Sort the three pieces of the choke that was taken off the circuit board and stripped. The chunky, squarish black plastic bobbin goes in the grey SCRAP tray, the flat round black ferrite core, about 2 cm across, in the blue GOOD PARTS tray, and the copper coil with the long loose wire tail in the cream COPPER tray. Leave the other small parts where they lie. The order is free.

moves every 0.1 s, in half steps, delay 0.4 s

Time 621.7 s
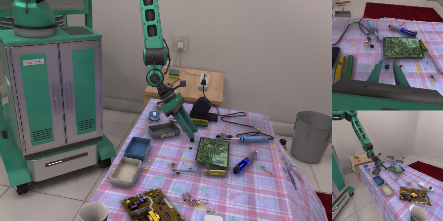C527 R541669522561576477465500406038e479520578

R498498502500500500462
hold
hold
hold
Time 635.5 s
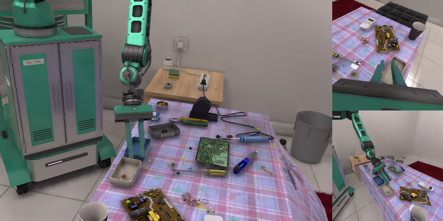C527 R492656463521576438405501468027e478516569

R583498579500460498500e504518517
R585498581500460498500e504520513
R585496581498460498500
R585498583498460498503
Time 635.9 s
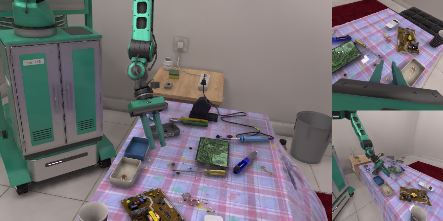C527 R509655479537575446417500444030e478515578

R581498581500462498500
R585498583500462498500
R584500585500462498500
R586502588500464498500
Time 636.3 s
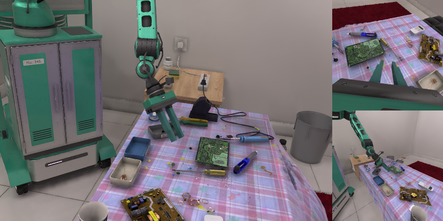C527 R527655495551575457436500423030e478516585

R586504588500464498500
R582508585500462498500
R574514576500462498500e509566497
R566516571498460498500e508592513
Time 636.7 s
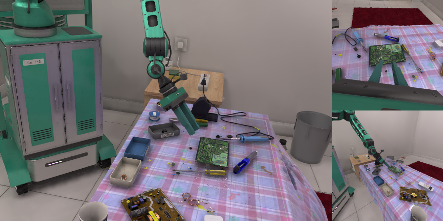C527 R542655509560574470455500411033e478517587

R550518560500464500500e506598515
R536518544500472500500e504588501
R519510523500484498500e504558486
hold
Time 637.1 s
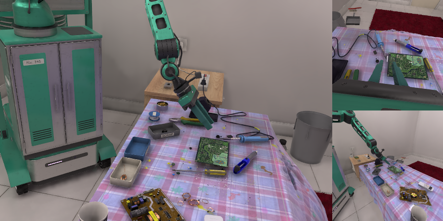C527 R561658528567573489483500401033e479527592

hold
hold
hold
R508512499e502542484
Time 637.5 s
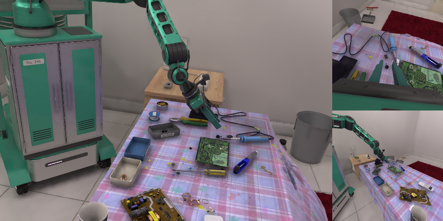C527 R568661535568573500500500400033e479537595

R514528498e500566486
R516542498e499574480
R514542498
R510538499
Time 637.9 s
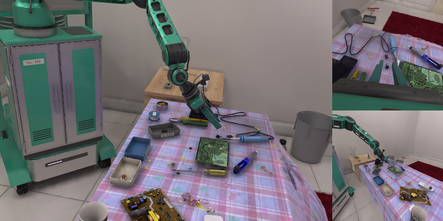C527 R568661535568573500500500400033e479538595

R504530501
R502516502
hold
R498498500
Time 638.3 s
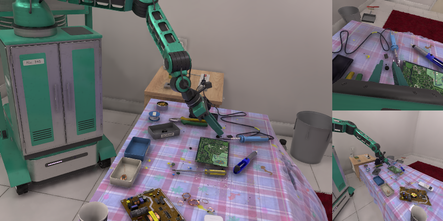C527 R571670535568573500500500400033e478546594

R498498500500500500467
hold
hold
R498496500
hold
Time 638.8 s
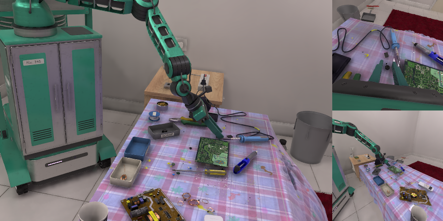C527 R572673535568573500500500400033e478550593

hold
hold
hold
R496480499500504500500
R492460497500510502500
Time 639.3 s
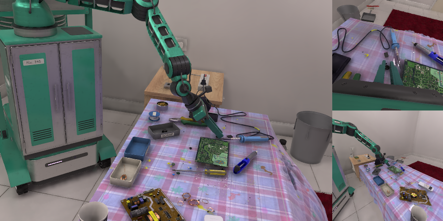C527 R572673535568573500500500400016e478550593

R477438489500518502500
R457430477499524504500
R430434467501526504500
R409450458501526504500
R398474452501524504500
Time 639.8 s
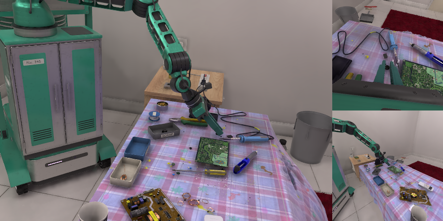C527 R570666533568574496493500400016e478543597

R394486452500522502500
R394496452500520502500
R392498452501520504500e504506484
R392500450501522504500
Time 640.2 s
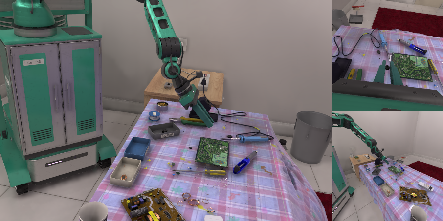C527 R553656526564575485476501403016e477530603

R392500452501522504500
R392500452500520502500
R392500452499518504500
R394502452499518504500e510520459
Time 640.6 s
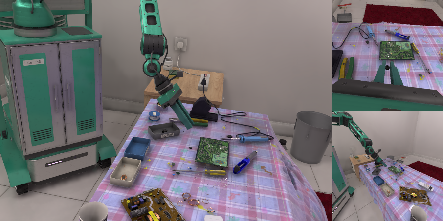C527 R531656516560577476462501407016e477528603

R394506452502520502500e511526455
R399514457502520502500e511534455
R403520459501520504500e510540457
R424522466499518504500
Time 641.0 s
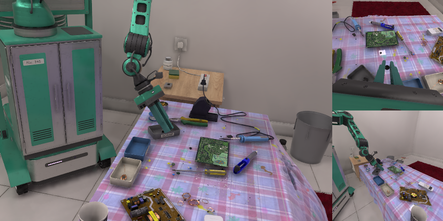C527 R512656507555578470451501413016e477527600

R449520478500516502500
R473512490
hold
hold
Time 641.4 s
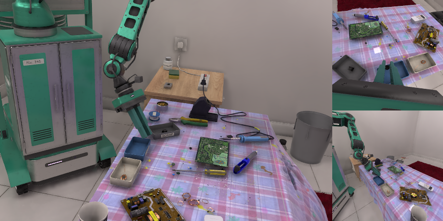C527 R490660498549579463439500421016e479532593

hold
hold
R501510496
R501524494
R501536494
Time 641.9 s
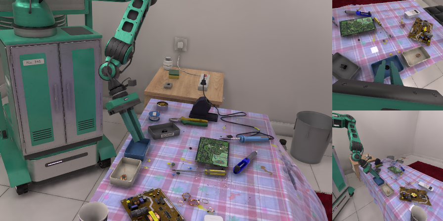C527 R487662496547579461436500424016e479534593

R500536498
R500534500
R498524502500500500510
R500512502
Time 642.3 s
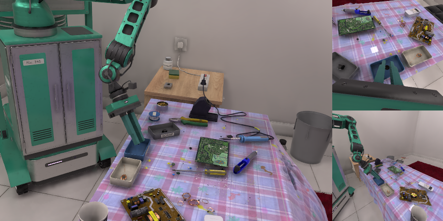C527 R487665495547579461435500424016e479536592

hold
hold
hold
hold
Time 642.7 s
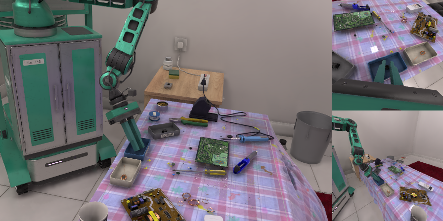C527 R487672495547579461436500424020e479543591

R500480502
R498460502500500500509
R498432502e501458492
R495414503500500500540
R493404507
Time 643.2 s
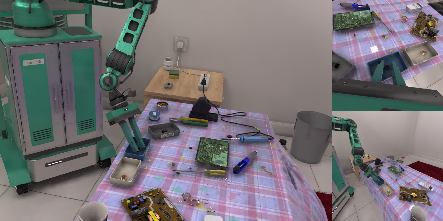C527 R487672495547579461436500424026e479542591

R489406508500500500516
R491424507
R493446507
R495470503
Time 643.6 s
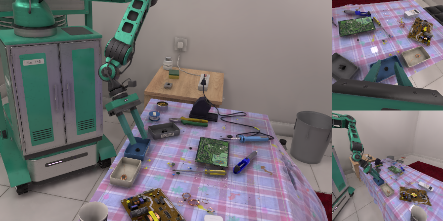C527 R487660495547579461435500424064e479533592

hold
hold
hold
hold
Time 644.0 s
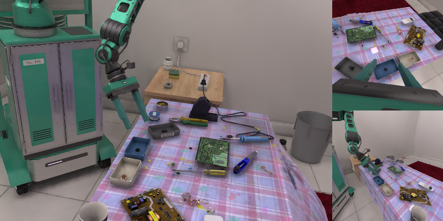C527 R485644497547579460435500424080e477515591

hold
hold
hold
hold
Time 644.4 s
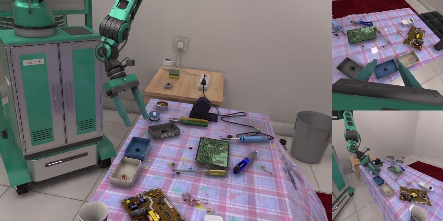C527 R485643497546579461435500424080e477515591

hold
hold
hold
hold
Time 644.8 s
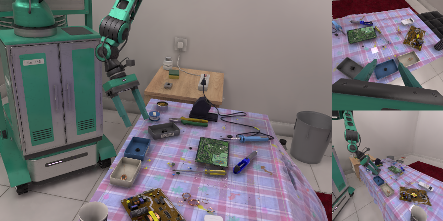C527 R485643497546579461435500424080e477515591

hold
hold
hold
hold
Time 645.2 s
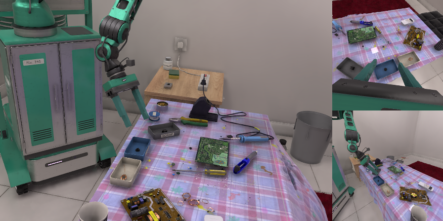C527 R485643497547579461435500424080e477515591

done
